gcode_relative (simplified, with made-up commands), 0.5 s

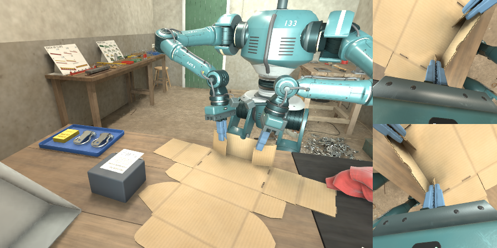R 407 -47 76, 10 21 -97, 95 -30 3, 3. L 403 87 80, 11 -19 -98, -93 -36 -4, 3. Base. Camera 1072 240 442, -76 -51 -40, -56 83 1

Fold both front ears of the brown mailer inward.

T1 G91 G1 X30.1 Y-28.4 Z1.6 A-7.0 B5.1 C-51.0 S23.6
T2 G91 G1 X28.0 Y31.0 Z2.6 A6.4 B4.6 C51.3 S23.6
